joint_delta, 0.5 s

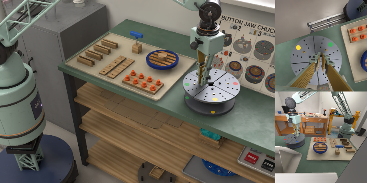R joints 5 47 74 0 59 -39, 960 -82 121, 0 0 -100, -56 83 0, 7. Torso joints 57. Base. Camera 778 -1314 1025, -7 78 -62, 100 6 -4

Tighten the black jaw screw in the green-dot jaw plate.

R501499502503498976493 B500500500
